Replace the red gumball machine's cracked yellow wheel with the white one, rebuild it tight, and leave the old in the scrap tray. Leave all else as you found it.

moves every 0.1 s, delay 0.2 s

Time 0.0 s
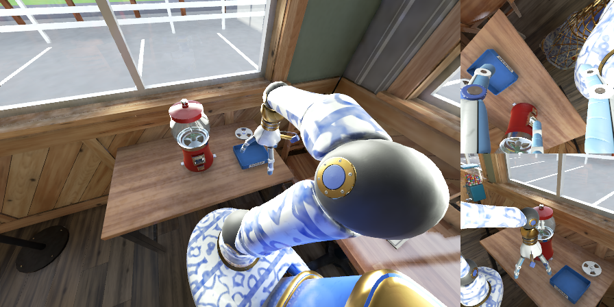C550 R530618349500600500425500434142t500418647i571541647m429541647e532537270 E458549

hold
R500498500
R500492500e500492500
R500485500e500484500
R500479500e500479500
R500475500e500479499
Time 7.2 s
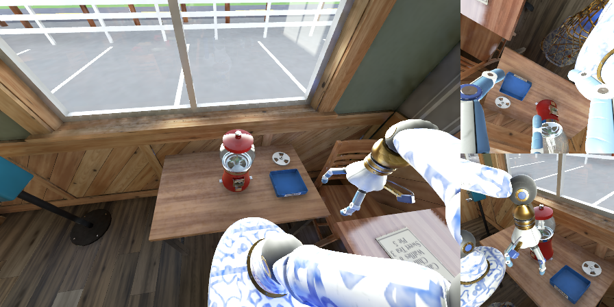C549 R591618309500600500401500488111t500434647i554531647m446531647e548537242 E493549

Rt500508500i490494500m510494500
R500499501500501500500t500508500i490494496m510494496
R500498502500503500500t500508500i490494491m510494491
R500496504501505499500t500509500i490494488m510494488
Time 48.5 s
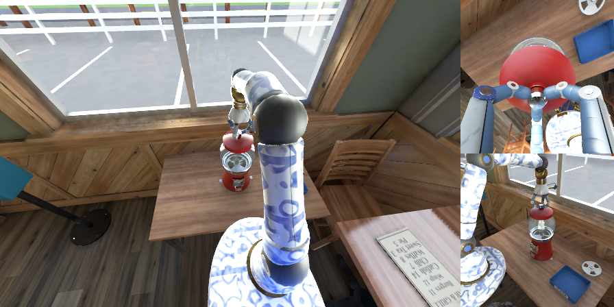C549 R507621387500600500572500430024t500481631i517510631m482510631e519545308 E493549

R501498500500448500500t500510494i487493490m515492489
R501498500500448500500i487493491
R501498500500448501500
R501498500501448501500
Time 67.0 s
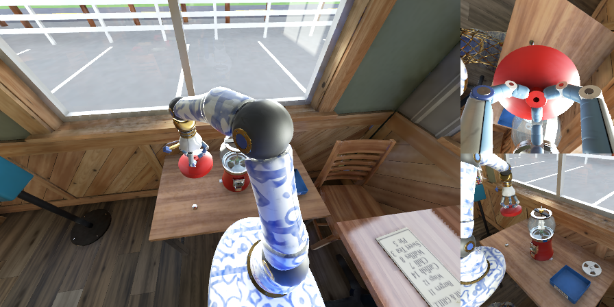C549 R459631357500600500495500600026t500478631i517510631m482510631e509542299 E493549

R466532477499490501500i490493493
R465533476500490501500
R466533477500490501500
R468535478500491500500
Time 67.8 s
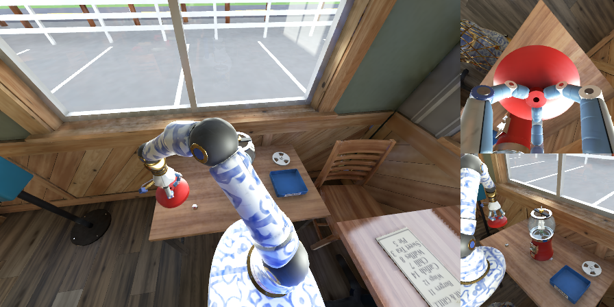C549 R428664337501600500465501594026t500478631i517509631m482510631e489555305 E493549

R483548489500496501500
R487549492501497501500
R492551494501498501500
R494549496
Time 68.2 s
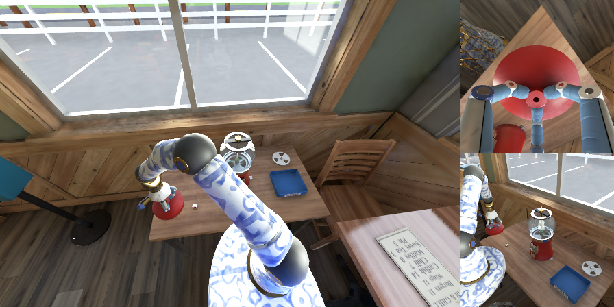C549 R419685331501600500458500591026t500478631i517509631m482510631e477567308 E493549

R497542499500499500500
R500533501
R501523501
R501514500
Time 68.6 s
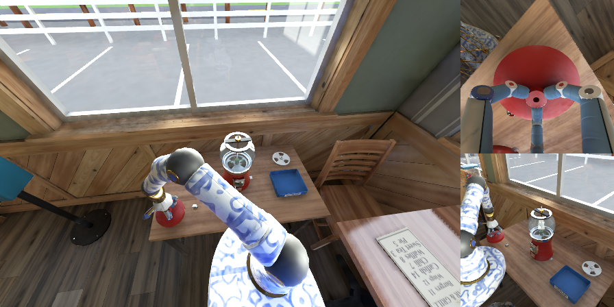C549 R416705330501600500456501590026t500478631i517509631m482510631e468581310 E493549

R500506500
hold
hold
R501498500
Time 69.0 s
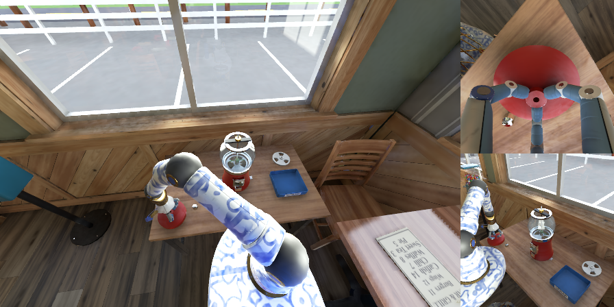C549 R416711330501600500456500590026t500478631i517509631m482510631e466587311 E493549

Ri491493493m510492493
R500499500
R500501500500500501500
R500503500
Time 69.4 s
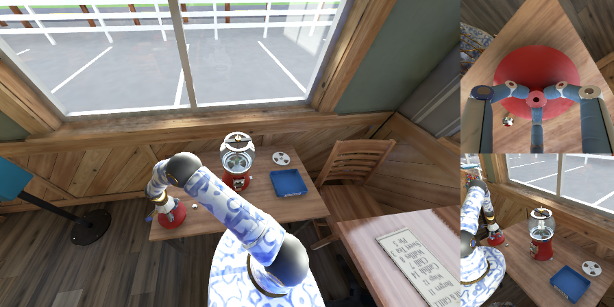C549 R416711330500600500456500590026t500478631i517509631m482510631e466586311 E493549

R501503500
R500503500
R500504500
R500504500
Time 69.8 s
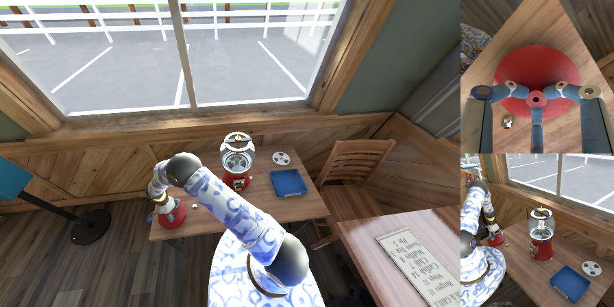C549 R416712330500600500456500590026t500478631i518509631m482510631e466587311 E493549

R501503500
R501499500
hold
hold
hold
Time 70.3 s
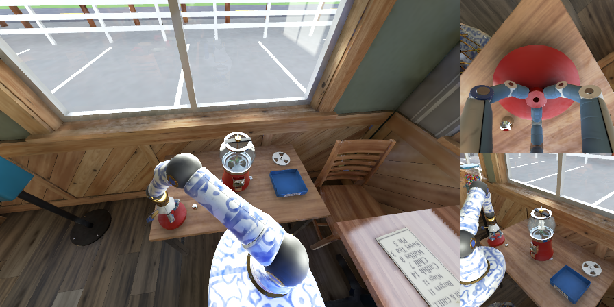C549 R416713330500600500456500590026t500477631i518509631m482509631e465588311 E493549

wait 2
Rt500505498i495496497m506496497
Rt500501500i499500500m501499500
R500498500t500499500i501500500m499500500
Rt500498500i501501500m499501500
Rt500498499i502501499m498501499
R500498500t500497499i502501499m498501499
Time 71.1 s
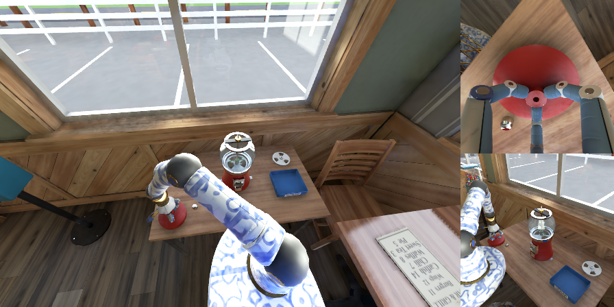C549 R416713330500600500456500590027t500477632i518509631m481510632e465588311 E493549

R500492500t500495500i506504500m495503500
R501483500500501500500t500496501i506504501m495504501
R503468501500505499500i505504502
R506457503500509499500t500499501m498502501
